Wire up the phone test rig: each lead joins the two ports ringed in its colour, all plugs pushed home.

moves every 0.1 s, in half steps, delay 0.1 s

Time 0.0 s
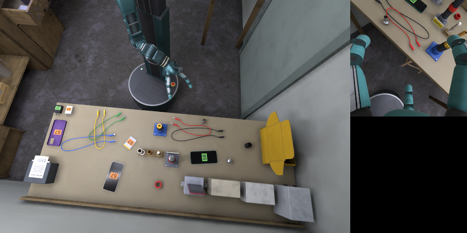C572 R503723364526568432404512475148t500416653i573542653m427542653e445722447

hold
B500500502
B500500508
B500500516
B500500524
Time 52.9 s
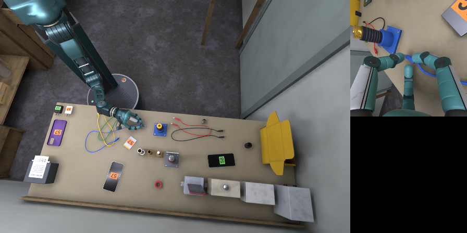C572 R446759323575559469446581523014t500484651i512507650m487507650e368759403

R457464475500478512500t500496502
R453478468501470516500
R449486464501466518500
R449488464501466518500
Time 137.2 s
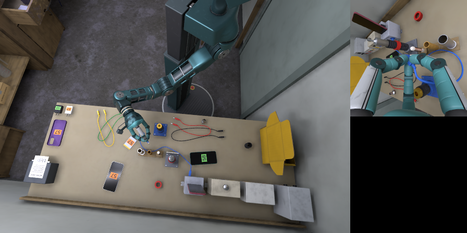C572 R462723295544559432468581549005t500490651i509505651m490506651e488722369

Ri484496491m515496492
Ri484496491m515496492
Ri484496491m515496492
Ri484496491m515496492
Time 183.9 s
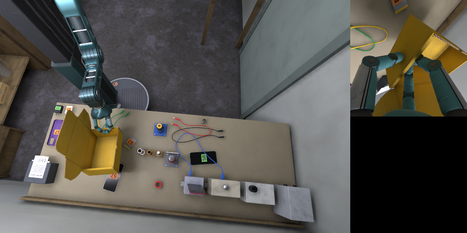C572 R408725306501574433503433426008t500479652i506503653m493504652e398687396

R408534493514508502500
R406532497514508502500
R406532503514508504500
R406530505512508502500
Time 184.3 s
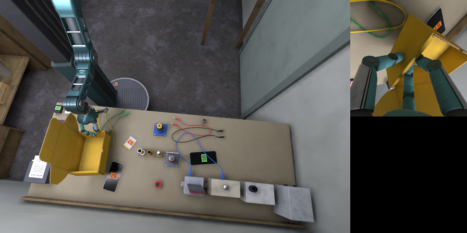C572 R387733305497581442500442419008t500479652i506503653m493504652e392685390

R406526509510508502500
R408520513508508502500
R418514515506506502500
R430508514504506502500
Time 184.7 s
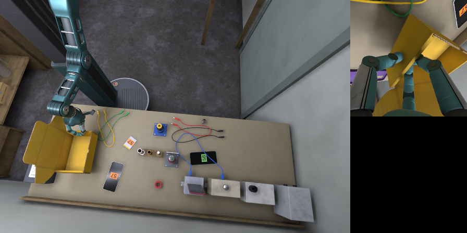C572 R367738307493585448496448415008t500479652i506503653m493504652e384682386

R450502512
R468500509500502500500
R486500504
R496500502
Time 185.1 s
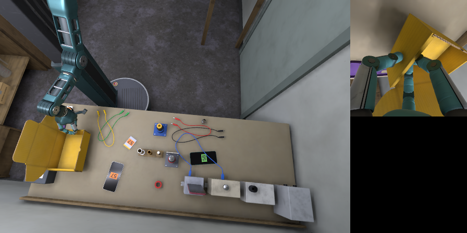C572 R357739309492586450494449414008t500479652i506503653m492504652e380682386

hold
hold
R504512500502502502500
R506526498506502502500
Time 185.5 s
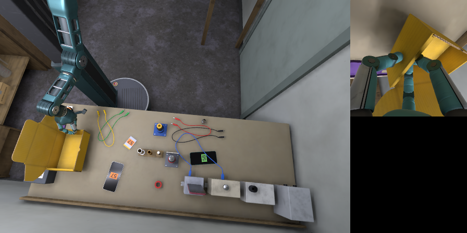C572 R357739309492586450494449414008t500479652i506503653m492504652e380682386

R506534498508500502500
R506536496508500502500
R504530498506500502500
R502522500
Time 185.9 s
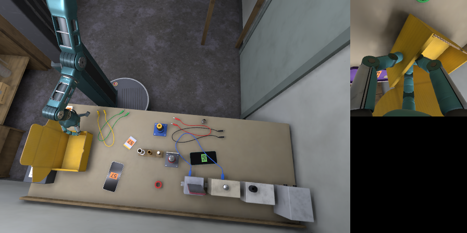C572 R359747309490589455494455411008t500479652i506503653m492504652e380679383

R502518500502500500500
R502516502502500500500
hold
R500502500
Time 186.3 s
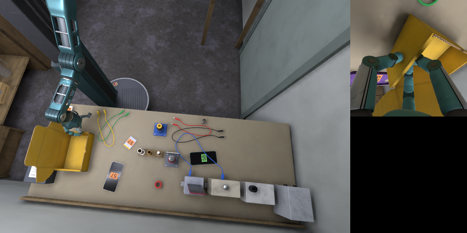C572 R359751309490590457494456410008t500479652i506503653m492504652e380678380

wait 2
Rt500505498i494496496m505497497
R502500502t500502500i498499499m502499499
Rt500499500i501500500m499500500
R500498500t500499500i501501500m499501500
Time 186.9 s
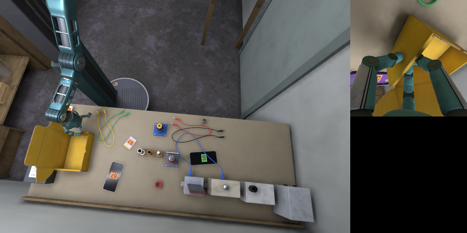C572 R359751309490590457494456410009t500479653i506504653m492505653e380678380

R500488500498500500500t500498500i502501500m498501500
R500474502494500500500t500498500i502501500m498501500
R500460506490500500500t500494500i506504500m493504500
R502452514486500502500t500488499i515509499m484509499
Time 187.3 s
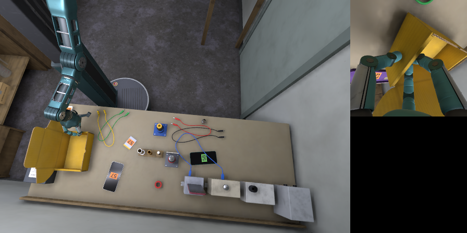C572 R359747309490588454494454412014t500476653i509505653m490506653e380679382

R503452524480500503500t500487499i517510499m483510499
R505458532478500503500t500502500i505503500m497502500
R513472528482498503500t500509500
R523484521488496502500t500510500
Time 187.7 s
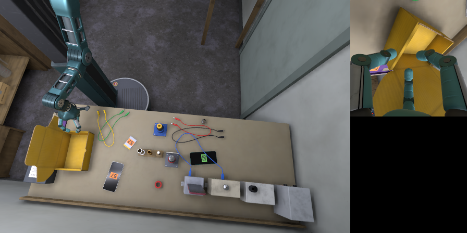C572 R360737314489581443495442419039t500468652i521512653m477513652e383686394

R537486523490490504500t500506500
R547482528488484508500t500505500
R541480525492478514500
R528478513497474520500
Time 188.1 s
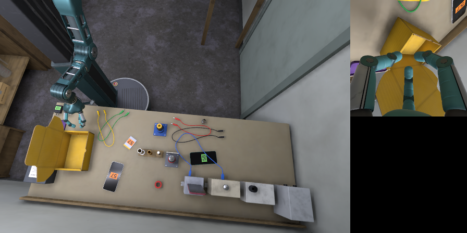C572 R368733319491576435505436424027t500477652i519511653m481511652e387690405

R518476503499472524500
R512476500499472524500
R508476496501472524500
R508478496503474526500
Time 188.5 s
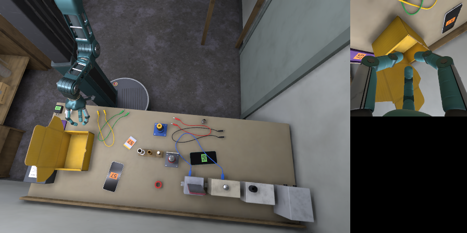C572 R372728320491573433532438428027t500479652i518511653m481511652e390692409

R506478496505474528500
R506478494507474526500
R504478492509476526500
R502478492509478528500
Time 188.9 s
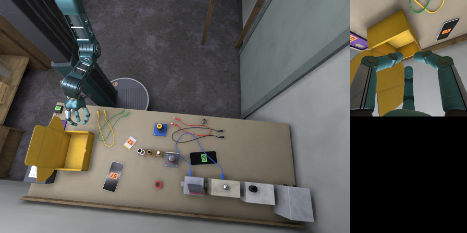C572 R373723319490574434556450435027t500479652i518511653m481511652e391691408

R502478492509478528500
R504480492511478528500
R504480492513478528500
R502480492515480528500
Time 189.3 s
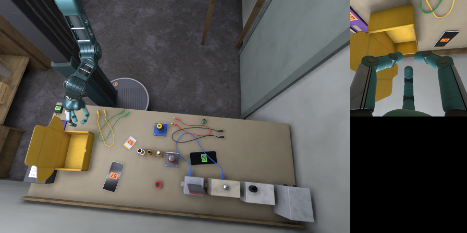C572 R374719317485577438575468443027t500479652i518511653m481511652e393691405

R502480492517482527500
R502480492517482527500
R502480492519484527500
R502480492519484527500
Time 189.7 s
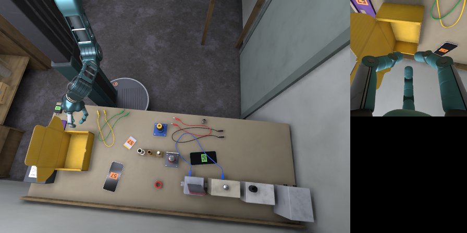C572 R374714315477580445587492452027t500479652i518511653m481511652e395689401

R504480490521486527500
R502480490523488527500
R502480490523488525500
R502480492525488525500
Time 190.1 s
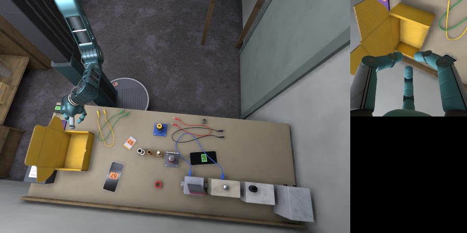C572 R374710314465583456591517462027t500479652i518511653m481511652e398687395

R504480492525490525500
R502480490525492525500
R502482490527494523500
R502482490529494523500
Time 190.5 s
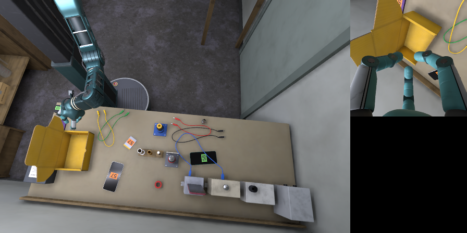C572 R374706312452582468588541474027t500479652i518511653m481511652e401683389

R504482490529494523500
R504480490529496523500
R502480492529498521500
R502482492529498519500
